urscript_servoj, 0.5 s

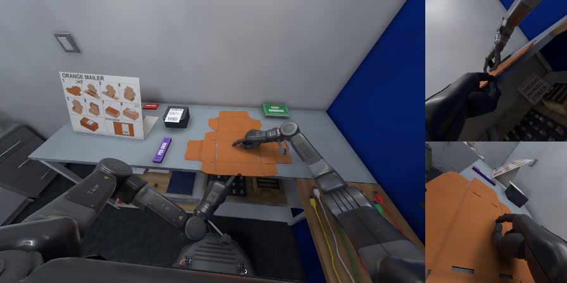R joints 45 26 -37 64 93 -67 -69, 550 -120 838, 7 31 -95, 21 93 31, 0, tips 33 78 95, 29 111 121, 5 40 64, -10 37 59, -22 38 54. L joints 55 23 -123 116 -43 -83 109, 341 -25 808, 58 -28 -76, -69 32 -65, 0, tips 33 -78 95, 29 -109 122, 6 -40 64, -10 -38 59, -22 -38 55. Torso joints 317. Base. Head 5 47. Camera 81 7 1406, 66 6 -75, 9 -100 0
servoj([0.7912, 0.4573, -0.6505, 1.1219, 1.6202, -1.1716, -1.2126]) # right
rq_move(255) # right
set_thumb([0.033, 0.078, 0.095]) # right
set_index([0.029, 0.111, 0.121]) # right
set_middle([0.005, 0.040, 0.064]) # right
set_ring([-0.010, 0.037, 0.059]) # right
set_little([-0.022, 0.038, 0.054]) # right
servoj([0.9681, 0.4099, -2.1449, 2.0184, -0.7460, -1.4538, 1.9049]) # left
rq_move(255) # left
set_thumb([0.033, -0.078, 0.095]) # left
set_index([0.029, -0.109, 0.122]) # left
set_middle([0.006, -0.040, 0.064]) # left
set_ring([-0.010, -0.038, 0.059]) # left
set_little([-0.022, -0.038, 0.055]) # left
set_torso([0.317])
set_base([0.000, 0.000, 0.0000])
set_head([0.0853, 0.8210])

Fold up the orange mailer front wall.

servoj([0.7940, 0.4602, -0.6783, 1.1187, 1.5823, -1.1792, -1.2042]) # right
set_thumb([0.032, 0.077, 0.096]) # right
set_index([0.028, 0.078, 0.126]) # right
set_ring([-0.010, 0.038, 0.059]) # right
servoj([1.1507, 0.4721, -2.0681, 2.1969, -0.4289, -1.3668, 1.7855]) # left
set_thumb([0.033, -0.078, 0.094]) # left
set_index([0.029, -0.110, 0.121]) # left
set_ring([-0.009, -0.037, 0.059]) # left
set_torso([0.315])
set_base([0.000, 0.000, 0.0004])
set_head([0.0832, 0.8208])
